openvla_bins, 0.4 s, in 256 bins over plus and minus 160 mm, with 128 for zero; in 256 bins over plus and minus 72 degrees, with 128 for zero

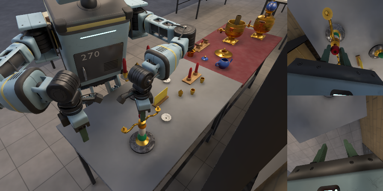R -219 130 631, 0 74 67, 62 53 -58, 54. L -8 87 779, 1 73 68, -23 -66 71, 28. Base. Camera 1565, 0 -73 -68

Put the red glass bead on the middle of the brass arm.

128 128 128 128 128 128 126 128 142 141 128 128 128 43 128 128 128
